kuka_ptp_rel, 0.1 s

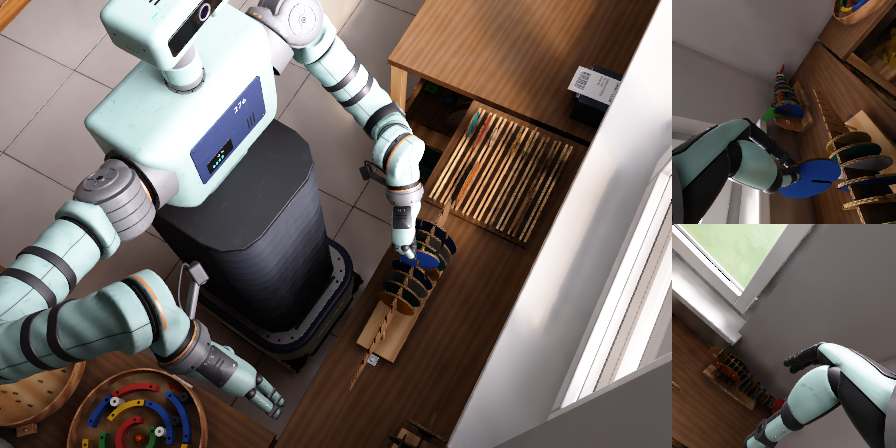R joints 119 100 -76 111 -112 102 -172, 430 -333 1279, 0 0 -100, 100 0 0, 81, tips 13 -10 103, 18 89 104, 3 90 105. L joints 39 13 -20 121 72 -120 21, 458 40 999, 31 8 -95, -43 90 -7, 0, tips 13 -32 104, 14 -45 106, 5 -37 59. Torso joints 270. Base. Camera 649 -350 2091, -28 30 -91, 81 58 -7

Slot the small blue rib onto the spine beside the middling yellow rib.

R: PTP_REL {A1 0.05, A2 -0.05, A3 0.01, A4 -0.03, A5 -0.03, A6 0.07, A7 -0.01}
L: PTP_REL {A1 1.44, A2 0.54, A3 -1.78, A4 -1.92, A5 0.94, A6 3.32, A7 -3.17}
